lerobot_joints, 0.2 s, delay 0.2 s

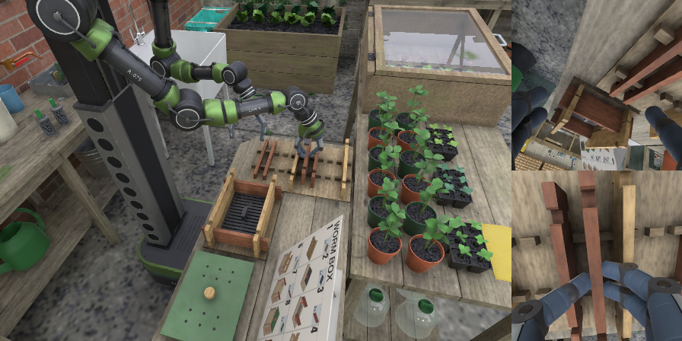R joints -27 28 65 -18 -60 -150, 633 33 93, -5 -1 -100, -100 -3 5, 7, tips 0 -12 145, 12 12 146, -12 11 146. L joints -15 -19 121 6 -62 -128, 400 42 130, 2 -62 -78, 90 35 -25, 100, tips 0 59 146, 12 -57 147, -12 -58 146. Torso joints 775. Base. Camera 697 -822 864, -21 67 -71, 97 26 -4
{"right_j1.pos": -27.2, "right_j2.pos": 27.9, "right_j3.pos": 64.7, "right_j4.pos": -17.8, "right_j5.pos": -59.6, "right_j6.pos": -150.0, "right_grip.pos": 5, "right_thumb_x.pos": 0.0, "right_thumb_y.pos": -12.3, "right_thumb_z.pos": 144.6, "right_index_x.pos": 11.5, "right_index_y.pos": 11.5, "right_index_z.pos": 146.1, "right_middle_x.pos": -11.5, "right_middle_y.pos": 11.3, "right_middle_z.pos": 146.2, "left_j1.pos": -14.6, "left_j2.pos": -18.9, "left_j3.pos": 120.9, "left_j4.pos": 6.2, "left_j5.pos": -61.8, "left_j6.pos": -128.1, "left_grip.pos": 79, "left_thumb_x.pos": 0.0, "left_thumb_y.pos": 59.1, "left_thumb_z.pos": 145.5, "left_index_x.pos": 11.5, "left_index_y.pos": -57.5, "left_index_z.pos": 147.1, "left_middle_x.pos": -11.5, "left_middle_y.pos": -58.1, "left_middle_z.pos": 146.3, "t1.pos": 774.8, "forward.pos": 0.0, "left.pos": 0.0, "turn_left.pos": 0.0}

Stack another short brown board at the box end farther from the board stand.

{"right_j1.pos": -27.2, "right_j2.pos": 27.9, "right_j3.pos": 64.6, "right_j4.pos": -17.8, "right_j5.pos": -59.5, "right_j6.pos": -150.0, "right_grip.pos": 0, "right_thumb_x.pos": 0.0, "right_thumb_y.pos": 2.0, "right_thumb_z.pos": 137.9, "right_index_x.pos": 11.5, "right_index_y.pos": 0.0, "right_index_z.pos": 141.0, "right_middle_x.pos": -11.5, "right_middle_y.pos": -0.1, "right_middle_z.pos": 141.1, "left_j1.pos": -14.6, "left_j2.pos": -18.9, "left_j3.pos": 120.8, "left_j4.pos": 6.1, "left_j5.pos": -61.7, "left_j6.pos": -128.1, "left_grip.pos": 79, "left_thumb_x.pos": 0.0, "left_thumb_y.pos": 59.0, "left_thumb_z.pos": 145.5, "left_index_x.pos": 11.5, "left_index_y.pos": -57.9, "left_index_z.pos": 147.1, "left_middle_x.pos": -11.5, "left_middle_y.pos": -58.2, "left_middle_z.pos": 146.2, "t1.pos": 786.8, "forward.pos": 0.1, "left.pos": 0.2, "turn_left.pos": 0.0}
